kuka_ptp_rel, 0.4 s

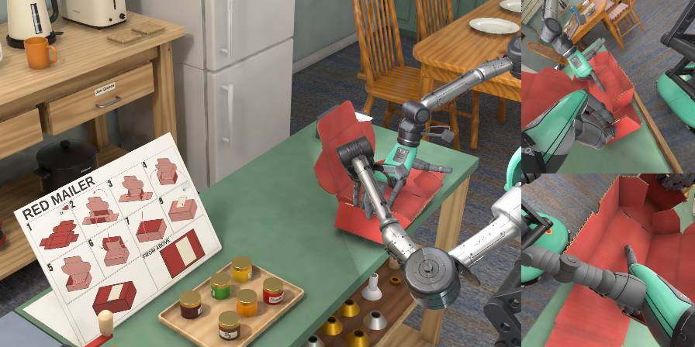R joints 104 34 -115 95 102 -55 -32, 473 -95 823, -2 -38 -93, 6 92 -38, 80, tips 122 1 32, 29 158 69, 6 34 82, -9 30 78, -19 32 72. L joints 42 51 -28 110 88 -88 -44, 437 180 908, -2 5 -100, -9 99 5, 0, tips 15 -35 123, 21 -49 124, 4 -51 124, -12 -50 123, -28 -50 109. Torso joints 233. Base. Camera -159 1433 1805, 51 -70 -50, -80 -60 1

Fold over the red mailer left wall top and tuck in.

R: PTP_REL {A1 -0.01, A2 -0.07, A3 0.01, A4 -0.02, A5 -0.01, A6 0.00, A7 0.05}
R: GRIP(77.1)
L: PTP_REL {A1 10.36, A2 -6.84, A3 -8.50, A4 0.01, A5 -7.72, A6 -8.52, A7 9.40}
L: SET_thumb({thumb_x 0.3, thumb_y -1.4, thumb_z -0.5})
L: SET_index({index_x -0.2, index_y 2.0, index_z -0.5})
L: SET_middle({middle_x 0.0, middle_y 1.4, middle_z 0.1})
L: SET_little({little_x 1.0, little_y 0.9, little_z 0.1})
